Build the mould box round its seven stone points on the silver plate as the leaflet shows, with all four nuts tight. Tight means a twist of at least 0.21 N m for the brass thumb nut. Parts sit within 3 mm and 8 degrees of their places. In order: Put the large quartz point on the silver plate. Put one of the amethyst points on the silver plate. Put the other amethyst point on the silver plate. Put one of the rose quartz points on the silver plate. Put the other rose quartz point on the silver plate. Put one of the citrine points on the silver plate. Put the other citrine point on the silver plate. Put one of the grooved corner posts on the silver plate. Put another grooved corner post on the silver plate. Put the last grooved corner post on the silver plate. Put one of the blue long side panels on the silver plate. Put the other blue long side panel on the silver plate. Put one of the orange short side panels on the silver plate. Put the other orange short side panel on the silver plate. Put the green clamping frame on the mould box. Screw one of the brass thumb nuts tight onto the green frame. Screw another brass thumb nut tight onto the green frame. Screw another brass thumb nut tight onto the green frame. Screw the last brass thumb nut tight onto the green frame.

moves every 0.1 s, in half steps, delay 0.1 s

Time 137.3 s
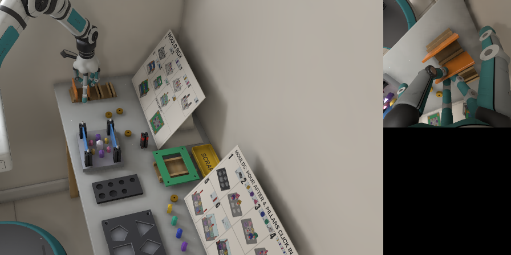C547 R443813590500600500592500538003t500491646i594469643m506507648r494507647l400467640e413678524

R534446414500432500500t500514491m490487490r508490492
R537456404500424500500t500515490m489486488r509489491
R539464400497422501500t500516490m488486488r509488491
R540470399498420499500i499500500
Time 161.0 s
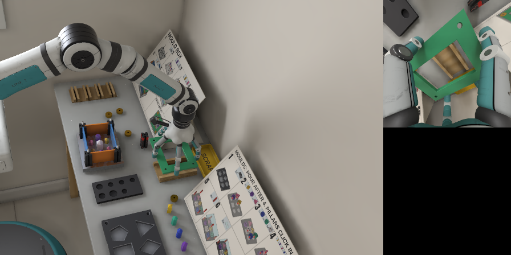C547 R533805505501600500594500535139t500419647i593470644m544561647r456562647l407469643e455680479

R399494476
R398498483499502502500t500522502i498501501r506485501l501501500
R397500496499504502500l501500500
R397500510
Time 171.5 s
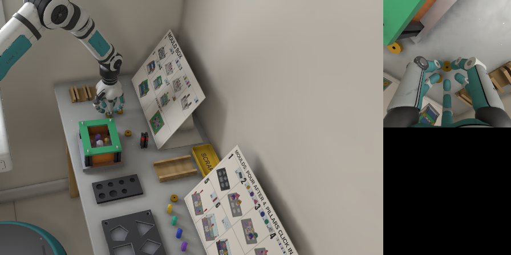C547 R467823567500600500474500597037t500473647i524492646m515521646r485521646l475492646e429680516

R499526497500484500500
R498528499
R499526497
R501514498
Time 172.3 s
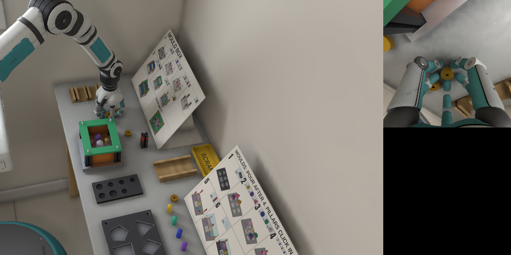C547 R467830567500600500463500593038t500473647i526492647m516522646r484521646l474492647e431685518

Rt500505500i495502500m497496500r503496500l505502500
Rt500505500
Rt500505500i495502500m497496500r503496500l505502500
Rt500505500i495502500m497496500r503496500l505501500
Rt500505500i495502500m497496500r503496500l505501500
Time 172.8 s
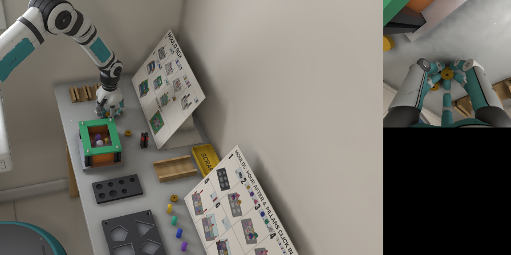C547 R467830567500600500463500593029t500478647i521493647m513518647r487518647l479493647e431685518

Rt500501500i494502500m499498500r503496500l506502500
Rt500502499i497501499m499498499r501499499l503501499
Rt500506497i492502495m495493496r504494496l508503495
Rt500511494i486504491m491488492r508490492l513504491
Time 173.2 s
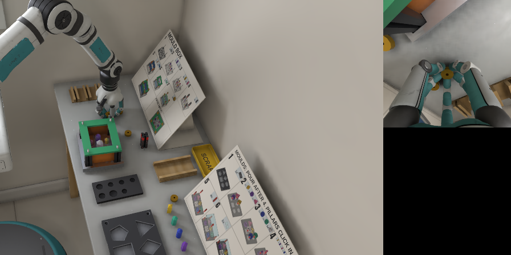C547 R467830566500600500463500593024t500480647i518494648m512517647r489516647l481494648e431685518

Rt500512494i484505490m490486491r509487491l516505490
hold
Rl515505492
hold
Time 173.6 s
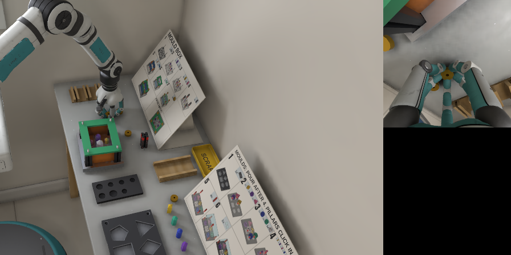C547 R467830567500600500463500593022t500482646i518495647m511516647r489515646l482494646e431685518

R499494497500498500500
R500474496500496500500
R500450491500490500500
R504434477501464498500
R506426460500436500500
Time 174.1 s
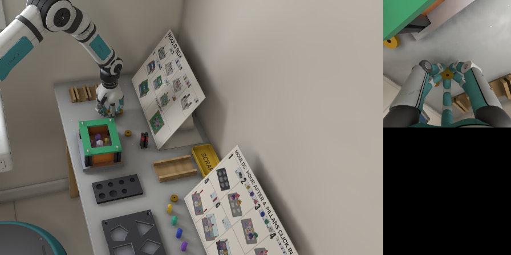C547 R468825566500600500460500591022t500482646i518495647m511516647r489515646l482494646e430681516

R508424452500420500500
R510426448500414500500
R508434448500414500500i484504491l514506492
R508444448498414499500
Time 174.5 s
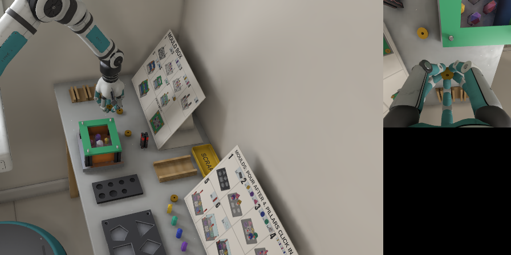C547 R469810557500600501417500556022t500482646i518495646m511516647r489515646l482494646e427668507

R507456449498412499500
R507464449499414502500
R508476452499418502500
R508488456500428500500
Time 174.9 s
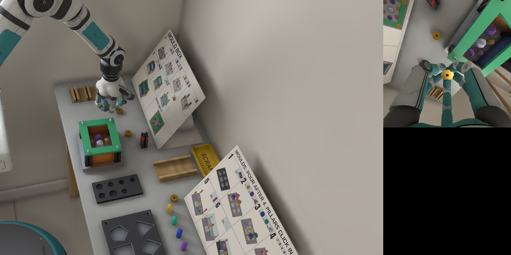C547 R471800546500600500400500495022t500482646i518495646m511516647r489515646l482494646e425659498

R504510472500456500500
R500528488498484499500
R499524497498496499500
hold
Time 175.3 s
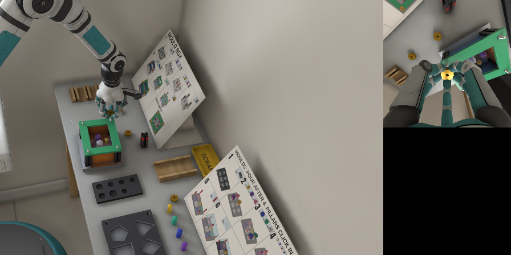C547 R472802540500600500408500461022t500482646i518495646m511516647r489515646l482494646e426659496

hold
hold
R499498497
R499504497
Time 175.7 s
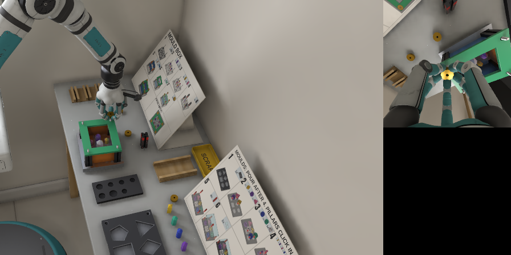C547 R472803540500600499408500460022t500482646i518495646m511516647r489515646l482494646e427659497

R499508497
R499510497
R499508497i484503492m490486491r509489493l514507493
R499508497
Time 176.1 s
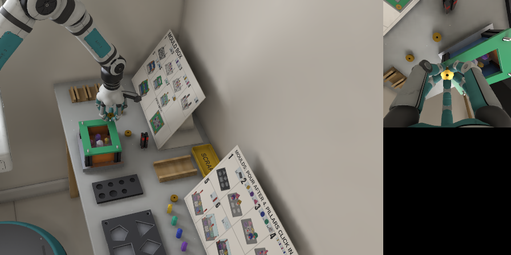C547 R472805540500600499408500460022t500482646i518495647m511516647r489515646l482494646e428661498

R498508499
R498510499
R499510497
R499506497
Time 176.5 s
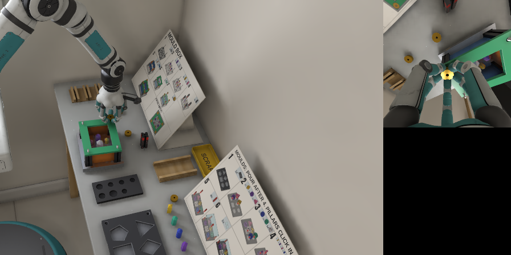C547 R472807540500600499408500460022t500482646i518494647m512516647r490515646l482495647e428662499

hold
Ri484504491r507488493l514506492
hold
hold
R499500497502530501500
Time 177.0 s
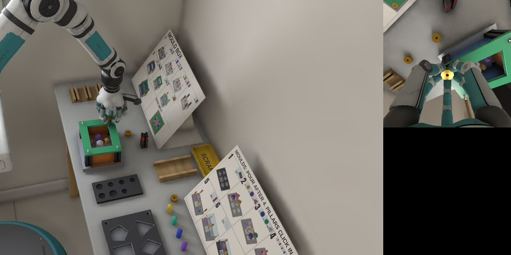C547 R472808540500600499408500460022t500482646i518494647m512516647r490515646l482495647e429662499

R499500497502572501500t500510495i485504492m490487491l513505492
R497500496500598500500
R496500498500604500500
R498500499500604500500i486505492m490488492r506489494l513505493
